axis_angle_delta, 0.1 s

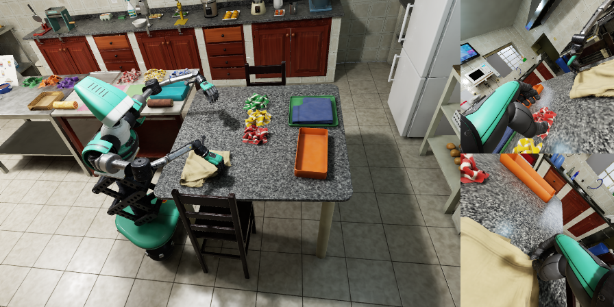R 660 -42 845, 2 0 -100, 100 -7 2, 0, tips 16 47 121, 24 56 125, 4 54 124, -13 51 121, -28 53 109. L 559 403 1028, 34 -38 -86, -56 66 -51, 49, tips 15 -15 124, 21 -79 125, 4 -79 125, -13 -80 122, -27 -82 109. Base. Camera 1069 -1245 2109, -19 71 -68, 98 14 -13

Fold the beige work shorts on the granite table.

right position: -0.5 0.4 3.6; rotation: -0.59 -0.81 0.00 1.1; thumb: 0.4 2.8 -1.6; index: -0.4 -1.9 -0.8; middle: 0.1 -0.9 -0.4; ring: 0.0 -0.1 0.0; little: 0.0 -0.1 0.0
left position: 0.0 0.0 -0.1; gripper: 4.9; thumb: 0.0 -0.1 0.0; index: 0.0 0.0 0.0; middle: 0.0 0.0 0.0; ring: 0.0 0.1 0.0; little: 0.0 0.0 0.0
base: 0.0 0.0 0.0
